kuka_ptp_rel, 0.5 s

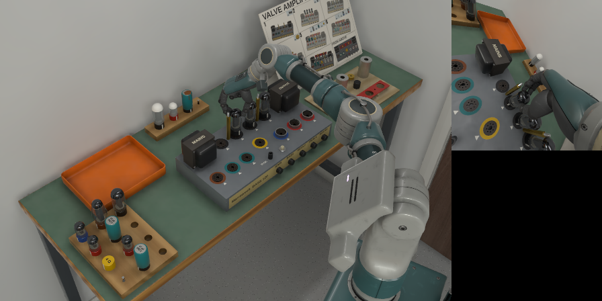R joints 82 64 -78 41 111 -64 -47, 605 -566 150, -2 1 -100, 95 30 -1, 27, tips 16 26 124, 24 68 125, 6 66 125, -10 43 56, -22 42 51. Torso joints 671. Base. Camera 33 492 1175, 35 -62 -70, -87 -50 0

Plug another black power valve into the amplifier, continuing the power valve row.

PTP_REL {A1 -2.21, A2 -0.59, A3 0.68, A4 -1.02, A5 0.89, A6 1.25, A7 -1.31}
GRIP(11.6)
